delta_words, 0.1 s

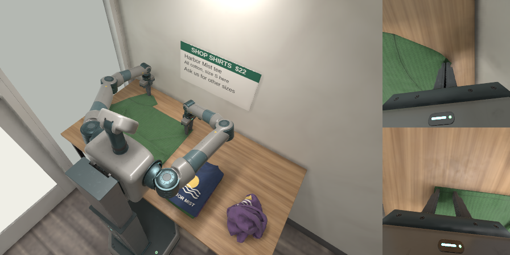R 29 1304 1016, 0 100 0, -57 0 -82, 42. L -306 1304 1399, 0 100 0, 57 0 82, 2. Base. Camera 1319, 3 78 63, 100 -4 0

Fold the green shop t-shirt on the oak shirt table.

R down 4 L left 1 down 4 near 1 tipaway 0 open 2 B500500500
